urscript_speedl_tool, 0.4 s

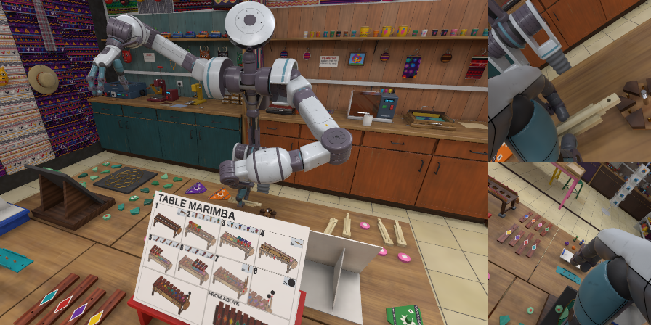R -549 158 1055, 0 100 0, -37 0 -93, 119, tips 21 -14 152, 30 130 154, 6 130 155. L 1 695 1004, 1 100 0, -33 0 -94, 10, tips 25 -37 133, 26 -80 135, 8 -56 79. Base. Camera 1536, 0 43 90, 100 -1 0

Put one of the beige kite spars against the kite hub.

speedl(in_tool([0.000, 0.000, 0.000, 0.00, 0.00, 0.00]), a=5) # right
rq_move(0) # right
set_thumb([0.000, 0.000, 0.000]) # right
set_index([0.000, 0.000, 0.000]) # right
set_middle([0.000, 0.000, 0.000]) # right
speedl(in_tool([0.032, 0.014, 0.035, -0.03, -0.02, -0.03]), a=5) # left
rq_move(255) # left
set_thumb([0.000, 0.000, 0.000]) # left
set_index([0.000, 0.000, 0.000]) # left
set_middle([0.000, 0.000, 0.000]) # left
set_base([0.000, 0.000, 0.000])
